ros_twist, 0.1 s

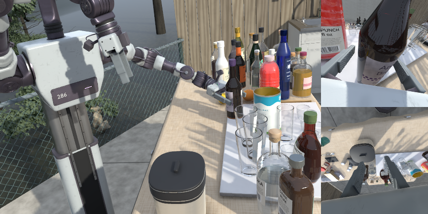R 443 69 418, 16 14 -98, -78 62 -3, 52. L 293 683 112, 96 10 -26, 10 -99 0, 104. Camera 1227 -317 678, -78 49 -39, 57 81 -13

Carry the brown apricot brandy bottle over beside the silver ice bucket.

right_twist: {linear: {x: 0.000, y: 0.000, z: 0.000}, angular: {x: 0.00, y: 0.00, z: 0.00}}
right_gripper: {position: 0.052}
left_twist: {linear: {x: -0.007, y: 0.000, z: -0.002}, angular: {x: 0.00, y: 0.00, z: 0.00}}
left_gripper: {position: 0.064}
